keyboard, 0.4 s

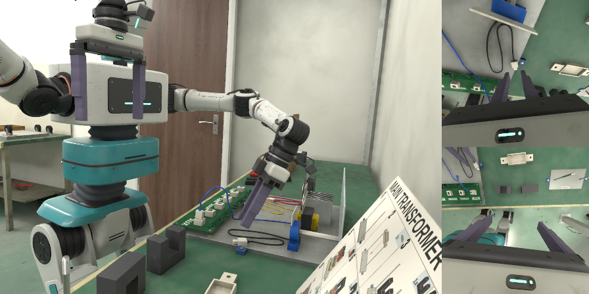R -224 33 629, 0 100 0, -53 0 -85, 128. L 76 296 744, -42 91 -2, 7 0 -100, 32. Base. Camera 364, 1 15 99, 100 -4 0

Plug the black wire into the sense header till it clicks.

L> f2
